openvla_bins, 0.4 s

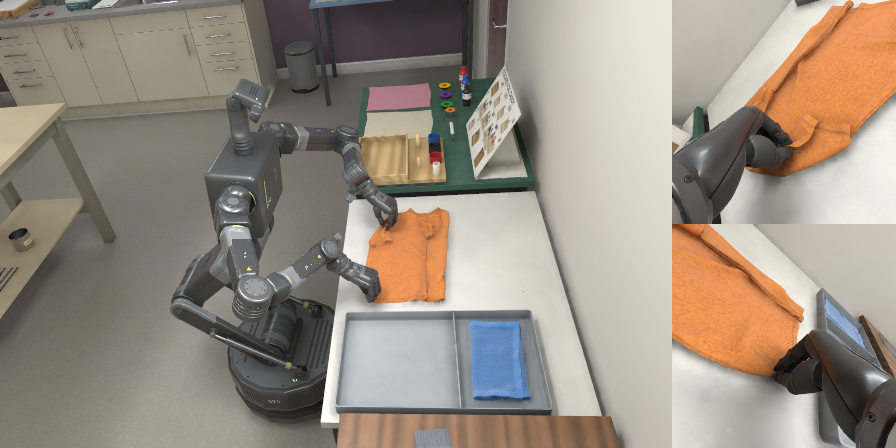R 109 219 1804, 21 78 59, 96 -6 -27, 0, tips 14 39 125, 22 50 126, 4 50 125, -13 47 122, -27 49 109. L 180 8 2039, 13 78 61, -90 -17 40, 0, tips 15 -41 125, 21 -53 126, 4 -49 126, -12 -47 121, -28 -49 109. Base. Camera 1305, -13 -78 -61

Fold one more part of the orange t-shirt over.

122 125 127 128 124 131 0 128 128 128 128 128 128 128 128 128 128 128 128 128 128 128 125 119 126 127 123 125 1 128 128 128 128 128 128 128 128 128 128 128 128 128 128 128 128 128 128
